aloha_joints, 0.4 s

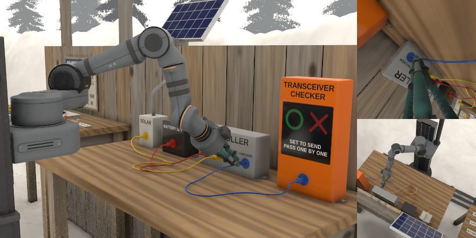R joints -29 75 60 107 108 53 -90, 676 -166 66, 79 4 -61, -60 -4 -80, 9. Torso joints 793. Base. Camera -384 -1150 452, 63 76 -16, 77 -64 0
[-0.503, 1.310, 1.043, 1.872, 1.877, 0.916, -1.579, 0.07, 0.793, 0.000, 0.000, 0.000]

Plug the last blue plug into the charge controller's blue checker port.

[-0.489, 1.286, 1.069, 1.836, 1.882, 0.909, -1.566, 0.00, 0.793, 0.000, 0.000, 0.000]
